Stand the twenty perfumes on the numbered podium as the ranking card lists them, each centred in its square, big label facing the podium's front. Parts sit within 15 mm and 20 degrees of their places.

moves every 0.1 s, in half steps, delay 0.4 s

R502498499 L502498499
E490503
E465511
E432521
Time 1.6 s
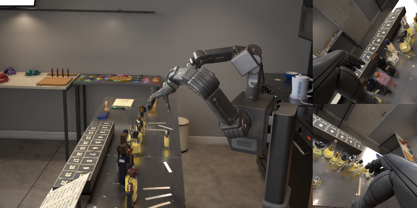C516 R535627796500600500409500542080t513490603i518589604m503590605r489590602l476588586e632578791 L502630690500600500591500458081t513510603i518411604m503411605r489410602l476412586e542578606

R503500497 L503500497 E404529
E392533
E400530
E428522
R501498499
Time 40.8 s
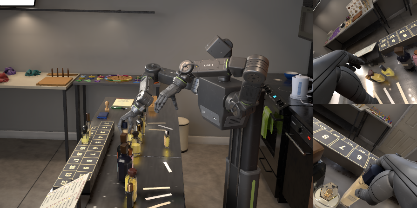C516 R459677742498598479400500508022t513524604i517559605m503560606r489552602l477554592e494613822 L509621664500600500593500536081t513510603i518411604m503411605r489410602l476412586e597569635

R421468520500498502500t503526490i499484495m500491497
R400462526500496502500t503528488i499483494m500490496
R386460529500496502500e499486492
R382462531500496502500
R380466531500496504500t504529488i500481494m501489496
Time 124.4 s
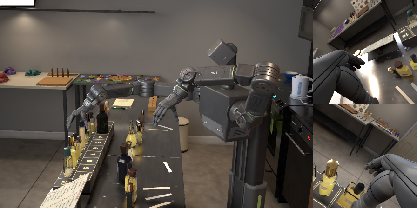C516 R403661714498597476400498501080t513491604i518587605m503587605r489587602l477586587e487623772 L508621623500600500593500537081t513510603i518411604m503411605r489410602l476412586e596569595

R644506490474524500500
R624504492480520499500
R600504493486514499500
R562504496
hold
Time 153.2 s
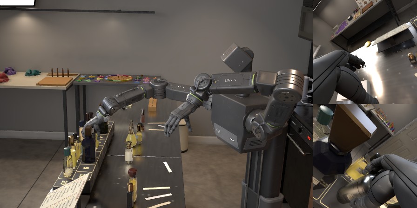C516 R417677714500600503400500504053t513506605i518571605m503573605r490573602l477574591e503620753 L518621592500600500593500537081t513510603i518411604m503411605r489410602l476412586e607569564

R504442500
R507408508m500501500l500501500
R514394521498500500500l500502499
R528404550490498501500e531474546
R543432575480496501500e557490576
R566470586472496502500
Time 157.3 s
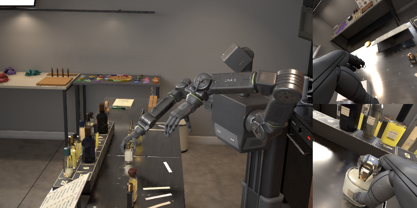C516 R463703731497591459400496497033t513517604i517563605m503562605r489557602l477559592e542628787 L518621592500600500593500537081t513510603i518411604m503411605r489410602l476412586e607569564

Rt499508499i500494499m501496499r500499500
Rt500507499i500495499m500497499
R502496498t501512498i500494499m500496499
Rt502518497i500491499m500495499
R500494500t503525494i500487497m500493498r500498499
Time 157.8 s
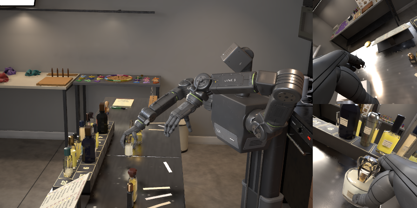C516 R463693731497591460400496497035t512514604i517562605m503561605r489557602l477557592e546627788 L518621592500600500593500537081t513510603i518411604m503411605r489410602l476412586e607569564

R481488509t503526494i500486497m500492498
R456478523t502522495i500487497
R426468537t502519495i499489497m501493498r500499500
R407462551498500500500t501515497i499491498m501495499
R402458565t501511498i499493499m500496499
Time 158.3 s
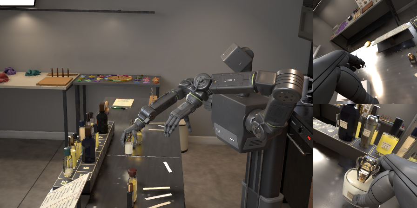C516 R463692731498591459400496497034t512515604i518562606m503561605r489557602l477557592e546627789 L518621592500600500593500537081t513510603i518411604m503411605r489410602l476412586e607569564

R409454579498500500500i500494499
R418452588t501511499
R422452588
R411454570500500500500t501514498i500492499e423492455
R399464545t501515497e403490435
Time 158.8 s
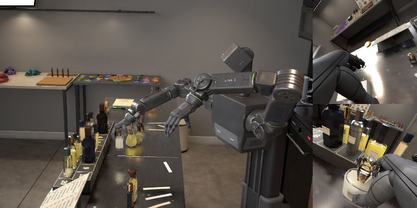C516 R448687739498591459400497497035t512514604i518562606m503561606r489557602l477557592e539626786 L518621592500600500593500537081t513510603i518411604m503411605r489410602l476412586e607569564

R407490521500502500500t501514498
R428522507500502502500t501512498i500493498
R462544501t501511498
R486548501t501509499i500494499
R500538500t501512498i499493499
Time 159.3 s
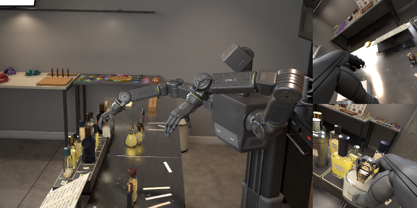C516 R428678756499590457400498497035t512514605i518562606m503561606r489557602l477557592e525625778 L518621593500600500593500537081t513510603i518411604m503411605r489410602l476412586e607569564

R504528500t501512498i499494499
R504516498t500504500i500498500m500499500r500499500
Rt500499500i501500500m500501500r500501500l500501500
Rt500499500i501501500m500502500r500502500l500502500
Rt500498500i500502500m500502500r500503500l500503500
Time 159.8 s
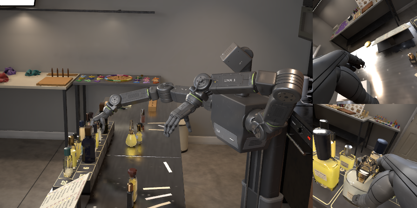C516 R418685757499590457400497497035t512514605i518562606m503561606r489557602l477557592e514629768 L518621592500600500593500537081t513510603i518411604m503411605r489410602l476412586e607569564

R502500500t500498500i500503500m500503500r500503500l500503500
Rt500495500i500506500m500507500r500507500l500507500
Rt500494500i500508500m500509500r500513500l500515500
hold
Rt501498500
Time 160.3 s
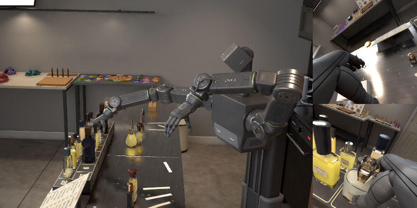C516 R418687757498590457400497498039t512512605i518564606m503563606r489559602l477559592e514630767 L518621592500600500593500537081t513510603i518411604m503411605r489410602l476412586e607569564

hold
R504496498
hold
hold
hold
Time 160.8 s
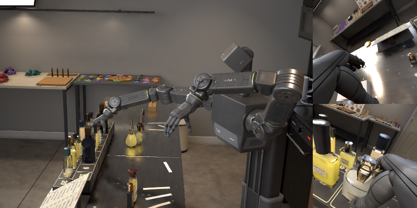C516 R418688757498590457400497498054t513505605i518572606m503572606r489573602l477575592e513630767 L518621592500600500593500537081t513510603i518411604m503411605r489410602l476412586e607569564

R504472498
R504442498
R504408500
R510388503t500502500i499499500m501498500r500498500l500498500
R525386516502500500500t500505500
R544400531506498500500t501522497i499490499m500494499
R568438551512498499500t500502500i500499500m500499500
R585476566518498499500t500495500m500501500
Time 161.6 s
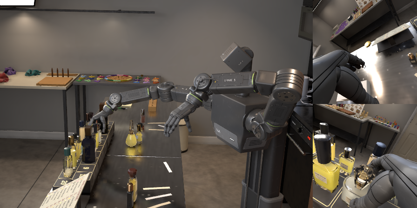C516 R418680757498591458400497498054t513505605i518572606m503572606r489573602l477575592e515627769 L518621592500600500593500537081t513510603i518411604m503411605r489410602l476412586e607569564

R595504573522498498500
R598516577522498500500
R600520577524498498500
R600520575524498498500e589530538 Le498500500
R598524575524498498500
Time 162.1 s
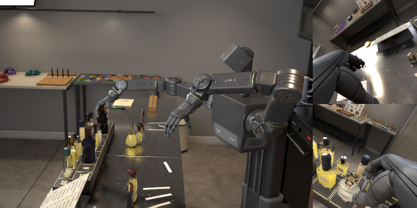C516 R428663765499593463400497497043t513513605i517569606m503569605r489571602l477572592e526622779 L518621592500600500593500537081t513510603i518411604m503411605r489410602l476412586e607569564

R595528573522498498500
R593538574522498498500
R593546572522498498500
R591552570520498499500e577522511
R587552568518498499500e575526505
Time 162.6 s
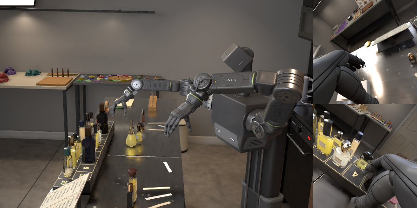C516 R448667782499598480400498496049t513509605i517570606m504570605r489571602l477573592e547627789 L518621592500600500593500537081t513510603i518411604m503411605r489410602l476412586e607569564

R576546559514498499500
R559536546510500499500
R536520528
hold
hold
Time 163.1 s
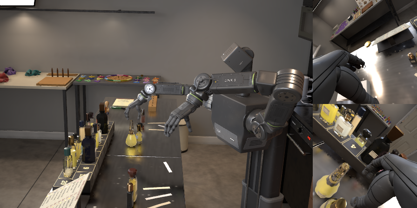C516 R468677799500600496400499494049t513509605i517570606m504570605r489571602l477573592e564633792 L518621592500600500593500537081t513510603i518411604m503411605r489410602l476412586e607569564

hold
R502498498
hold
hold
hold
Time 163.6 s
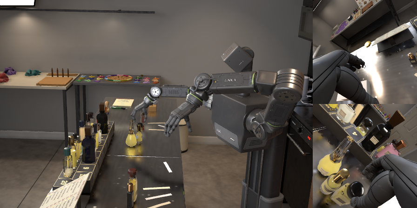C516 R475682805500600500400500494049t513509605i517570606m504570605r489571602l477573592e571635792 L518621592500600500593500537081t513510603i518411604m503411605r489410602l476412586e606569564

hold
R502522498
R502544500
R502560500
R502562500
R502554498
R504544498t500503500i500499500m500497500r500497500l500498500
R504532498t500508500i500493500m500491500r500492500l500492500
R504522500t500512500i500489500m500488500r500488500l500489500
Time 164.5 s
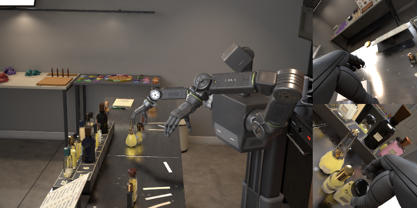C516 R475688805500600500400500494049t513509605i517570606m504570605r489571602l477573592e570635792 L518621592500600500593500537081t513510603i518411604m503411605r489410602l476412586e606569564

Rt500511500i500489500m500489500r500489500l500489500
Rt500503500m500494500r500495500l500496500
Rt500507498i500494499m500497499r500495500l500495500
Rt503529489i500484495m500492497l500496500
Rt506545474i499475489m500487494
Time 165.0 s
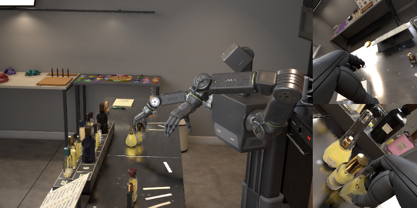C516 R475698805500600500400500494035t513516605i517564606m504562606r489563602l477565592e568636791 L518621592500600500593500537081t513510603i518411604m503411605r489410602l476412586e606569564

R502498498t506546472i499474488m500486494r501491497
Rt505544474i501471488m501484494l500497500
R502496498t502540478i503471488m502485494
R504484498t499536482i500475491m501487495r501494498
R504468498t497531486i500480493m500490496r501496499
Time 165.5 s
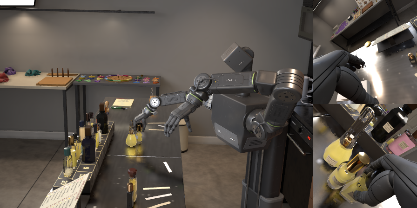C516 R475699805500600500400500494023t515523603i513559605m502558605r489556603l477556592e568636791 L518621592500600500593500537081t513510603i518411604m503411605r489410602l476412586e606569564

R502446498t495524492i500485496m500493498r500497499e508496501
R504434500t494516495i500489497m501495498r500498499e510496501
R504446500t495512497i500491498m501496499r500498499
R504468500t496509498i500494499m501497499
Rt498510498i500495499m500497499r501498499
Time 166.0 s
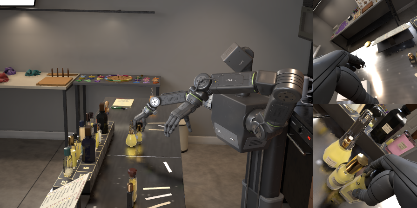C516 R475697805500600500400500494023t516522604i518559605m503557605r490555602l477553592e569636791 L518621592500600500593500537081t513510603i518411604m503411605r489410602l476412586e606569564

Rt500513497
Rt501518495i499494498m500496498
R500492498t502523493i499491497m500494498r500497499
R492470499t503526492i499488497m500493498
R478446498t504533487i500484495m500490497r500495499
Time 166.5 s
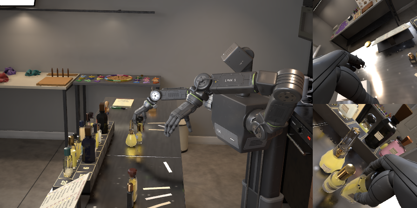C516 R475688805500600500400500494026t511518605i518557605m504557605r489557602l477553592e570635792 L518621592500600500593500537081t513510603i518411604m503411605r489410602l476412586e607569564

R446434498500502500500i500483495
R415438494t503530488m500489496l500498500
R396454473500504500500t502526491i499484496m500490497
R398468445502506500500t501522492i499487496m501491497r500496499
R423476409502508502500t500519495i499489497m501493498
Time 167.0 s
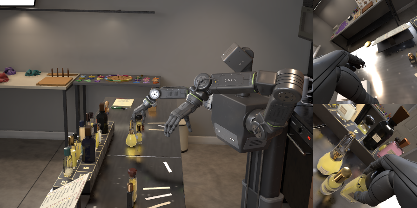C516 R473685805500600500400500494024t512521604i518558605m503558605r489557602l477553592e569634792 L518621592500600500593500537081t513510603i518411604m503411605r489410602l476412586e607569564

R454478385502508502500t500514497i500491498m500494499r500498499
R467480374500506502500t500512497i500493498m500495498
R461482376500506502500t500510498i500495499m500496499
R429484407500506502500t499508498i500496499m500497499r501500500
R398486441500506500500t500510498
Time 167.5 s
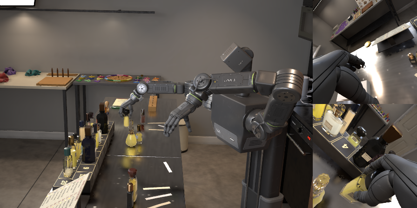C516 R454676798501600500400501498024t513520605i517557606m504557606r489557602l476551592e551628790 L518621592500600500593500537081t513510603i518411604m503411605r489410602l476412586e607569564

R374490473500506500500t500514497i500494499m500496499
R373494491500506500500t501518496i500492498m500495498r500498500e372472421
R396512499t501518495i499491498m500494498e392484421
R428532503t500516496e421496433
R462544503502502504500t500514496i500492498
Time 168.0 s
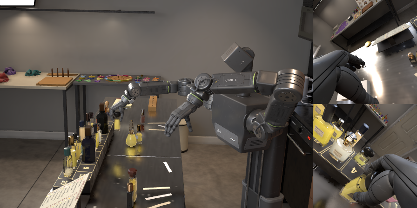C516 R441672776500600501400500502026t512519605i518557606m503557606r490557602l476551592e538625785 L519621592500600500593500537081t513510603i518411604m503411605r489410602l476412586e607569564

R484544503t500513497
R498538504i500493498m501495498
R502530504t500510498i500495499m500496499
R504516500t500503500i500498500m500499500r500499500
R504506498t500499500i500501500m500501500r500501500l500501500
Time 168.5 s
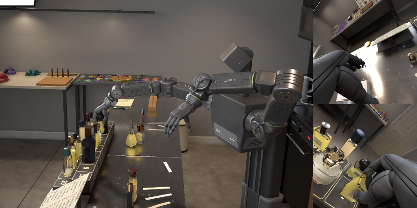C516 R420677774501600500400501505025t513520605i517558606m503557606r489557602l476551592e517622771 L518621592500600500593500537081t513510603i518411604m503411605r489410602l476412586e607569564

Ri500501500m500502500r500502500l500502500
Rt500499500i500502500m500502500r500503500l500503500
Rt500498500i500502500m500502500r500503500l500503500
Rt500495500i500506500m500505500r500506500l500507500
Rt500491499i500510499m500510499r500510500l499514500
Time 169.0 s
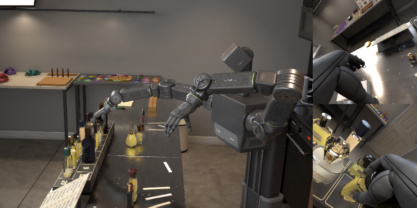C516 R419683774500600500400500505027t513518605i518558606m503558606r489557603l476551592e516624770 L518621592500600500593500537081t513510603i518411604m503411605r489410602l476412586e607569564

Rt500493499l499515500
R504498498t500496500i500504500l501510499
Rt500499500m500501500
R504484500t500497500i500503500m500503500r500503500l502503500
R502456500t500498500
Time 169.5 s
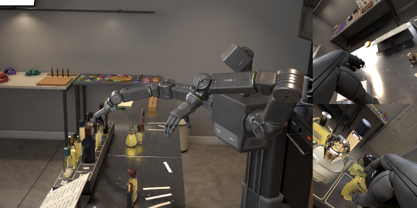C516 R419684775500600501400500506039t513513605i518565606m503565606r489565603l476561592e516625770 L518621592500600500593500537081t513510603i518411604m503411605r489410602l476412586e607569564

R504420498l500501500
R508392497l500501500
R532392498502502500500
R570416499504504500500l500501500
R601456513506506500500
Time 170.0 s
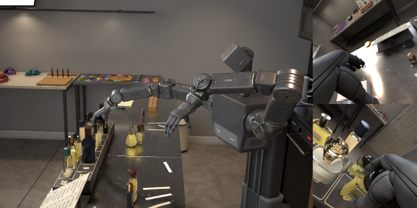C516 R419681775500600500400500506051t513507604i518572605m503571605r489572603l477573592e516624770 L518621592500600500593500537081t513510603i518411604m503411605r489410602l476412586e607569564

R617492532506508500500
R618516554506510498500
R613526566508510497500
R613532566508510497500e605542539
R616536556508510497500e611546532
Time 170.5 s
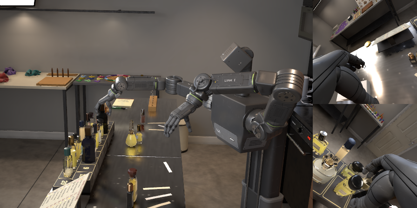C516 R428663775500600503400499507053t513507604i518572605m503572605r489572603l477574592e527621779 L518621592500600500593500537081t513510603i518411604m503411605r489410602l476412586e607569564

R621546542506510498500e612546524
R621558532506510498500e611540516
R608564524e597536507
R587560518504504498500
R559542512502502498500
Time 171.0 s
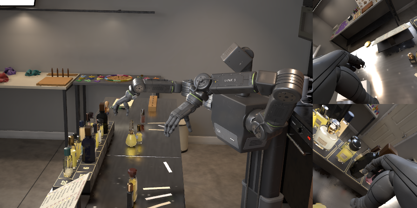C516 R452668788500600508401499515053t513507604i518572605m503572605r489572603l477574592e550629790 L518621592500600500593500537081t513510603i518411604m503411605r489410602l476412586e607569564

R532522506
hold
hold
R504498498
hold
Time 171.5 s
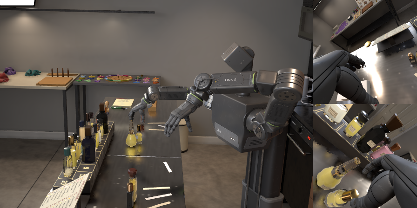C516 R473680794501599512402499519053t513507604i518572605m503572605r489572603l477574592e570636791 L518621592500600500593500537081t513510603i518411604m503411605r489410602l476412586e606568564

R504512500
R504536500
R502560500
R502572500
R502568500e492510499
R504556500
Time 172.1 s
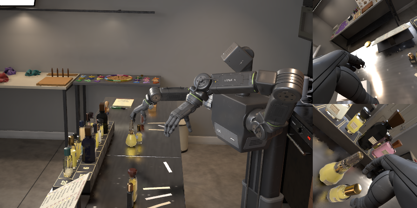C516 R474681794502599512402500520053t513507604i518572605m503572605r489572603l477574592e571636791 L518621592500600500593500537081t513510603i518411604m503411605r489410602l476412586e606568564

R504542498t500506500i500494500m500494500r500495500l500495500
R504530500t500512500i500489500m500489500r500489500l500489500
R504518498t500507500i499497500m500498500r500495500l500495500
Rt502525494i499488498m500494498r500495499l500496500
Rt500498500i500496500m500496500r500496499
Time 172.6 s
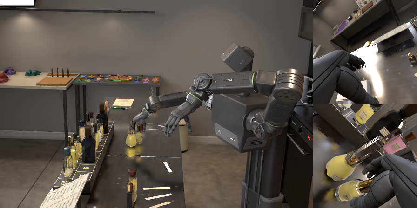C516 R474695794502599512402500520053t513507604i518572605m503572605r489572603l477574592e570637791 L518621592500600500593500537081t513510603i518411604m503411605r489410602l476412586e606569564

Rt501512497i500491499m500494499r500495500l500495500
Rt503533487i500481495m501488497
Rt507549471i499474490m501485495r500499500
Rt505544476i499476492m501486496
Rt504540479m500483495r500497500l500497500
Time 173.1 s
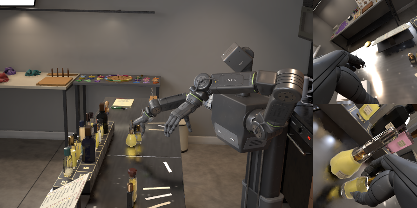C516 R474700794502599512402500520033t513519604i518563605m503565605r489562602l477565592e569638791 L518621592500600500593500537081t513510603i518411604m503411605r489410602l476412586e606569564

R502492500t503533485i499478493m500485496r500496500
R502480500t502526490i498482495m501487497r501495499
R502458500t501519494i499487497m501490498
R504438498t500512497i499491498m501492498r500497499
R504438498t499509498i499493499m501493499r500499500e512496501
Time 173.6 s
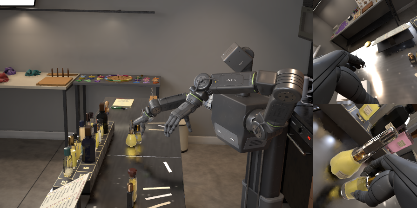C516 R474700794502599512402500520029t513522604i519562605m503565605r489560602l477560592e569638791 L518621592500600500593500537081t513510603i518411604m503411605r489410602l476412586e606569564

R504456498t499507499i499495499m501494499e506502500
Rt499505499i500496500m501495499r500501500
Rt500509498
Rt500513497i500495499m500495498r500498500
Rt500514497i499494499m500494499
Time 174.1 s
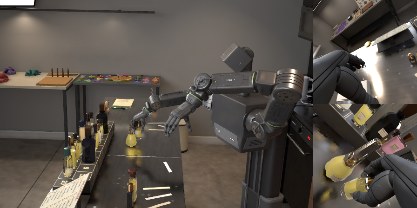C516 R474691794502599512402500520031t513519604i518562605m503564605r489558602l477558592e571636791 L518621592500600500593500537081t513510603i518411604m503411605r489410602l476412586e607569564

R504482498t500515496i499493498m500493498
R504454498t501517496i499492498r500497499
R502420498
R502390496t500518495m501493498e498488502
R495372488i500491498e482490501
